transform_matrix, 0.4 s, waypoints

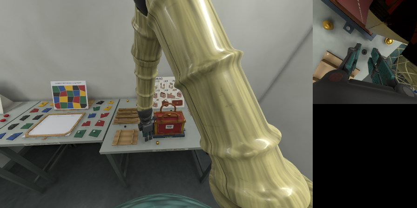R 581 -79 42, 0 -1 -100, -99 -17 0, 30. Base. Camera 135 -23 648, 78 -21 -60, -26 -97 0
matrix: 0.165 -0.986 0.001 0.581 -0.986 -0.165 -0.013 -0.079 0.013 0.001 -1.000 0.042; gripper: 0.030
base: 0.000 0.000 0.000

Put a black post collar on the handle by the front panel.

matrix: 0.166 -0.986 0.010 0.581 -0.986 -0.166 -0.007 -0.076 0.009 -0.009 -1.000 0.020
